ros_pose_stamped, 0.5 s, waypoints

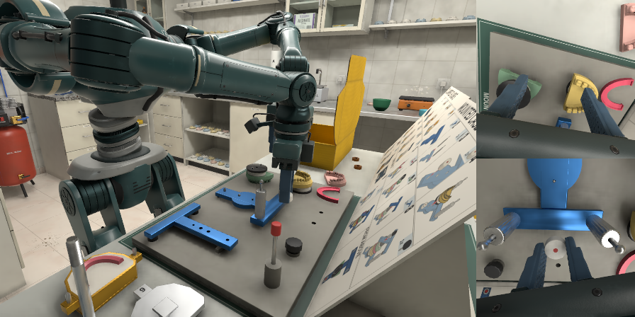R 514 0 69, 0 0 -100, -25 97 0, 26. L 439 173 102, 0 0 -100, 100 2 0, 72. Base. Camera 696 -471 317, -51 79 -33, 84 54 2
right_pose: {position: {x: 0.5143, y: 0.0004, z: 0.0686}, orientation: {x: -0.124, y: 0.992, z: 0.002, w: 0.002}}
right_gripper: {position: 0.0264}
left_pose: {position: {x: 0.4385, y: 0.1725, z: 0.1019}, orientation: {x: -0.701, y: -0.713, z: 0.001, w: 0.000}}
left_gripper: {position: 0.0717}
base: {forward: 0.0000, left: 0.0000, turn_left: 0.000}

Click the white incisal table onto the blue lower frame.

right_pose: {position: {x: 0.3937, y: -0.0016, z: 0.0824}, orientation: {x: -0.125, y: 0.992, z: 0.002, w: 0.000}}
right_gripper: {position: 0.0000}
left_pose: {position: {x: 0.4384, y: 0.1725, z: 0.1020}, orientation: {x: -0.701, y: -0.713, z: 0.000, w: 0.000}}
base: {forward: -0.0002, left: 0.0001, turn_left: 0.000}
